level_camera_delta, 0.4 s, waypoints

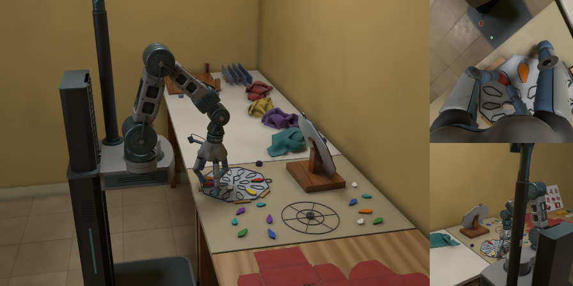R -24 851 1523, -14 99 -2, 94 14 30, 28, tips 0 -20 157, 99 0 155, 0 27 157, -98 0 155. Base. Camera 884, 0 42 91, 100 0 0

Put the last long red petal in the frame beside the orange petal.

R501505501502501487485t500506497i500500500m500489496r500500500 B500500500
